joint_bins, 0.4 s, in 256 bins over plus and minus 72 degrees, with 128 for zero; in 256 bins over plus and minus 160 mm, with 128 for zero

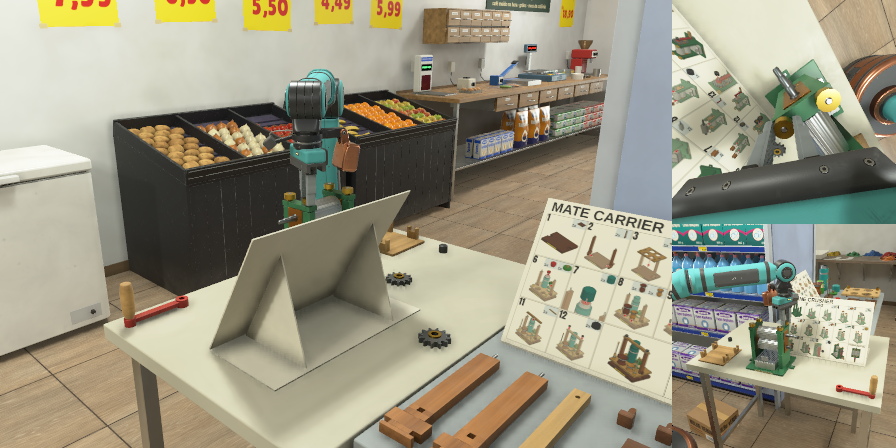R joints 29 13 76 0 91 -117, 698 -354 1036, 0 0 -100, -100 4 0, 25. Base. Camera 1889 -863 1401, -85 42 -31, 44 90 0

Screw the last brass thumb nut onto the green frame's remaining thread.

128 128 128 128 128 210 0 128 128 128
